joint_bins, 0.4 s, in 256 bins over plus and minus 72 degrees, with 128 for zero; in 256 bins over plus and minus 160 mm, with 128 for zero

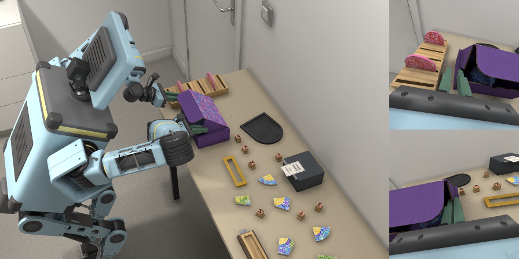R joints 144 22 -125 127 -160 87 122, 569 -93 100, 95 2 -32, 2 -100 3, 2. L joints 148 30 -124 136 -152 86 120, 530 128 102, 90 1 -44, 0 -100 -2, 15. Torso joints 302. Base. Camera 137 -1341 1455, 21 67 -72, 94 -34 -4

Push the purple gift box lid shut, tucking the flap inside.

128 128 128 128 128 128 128 9 150 147 129 112 180 76 52 35 128 128 128 128
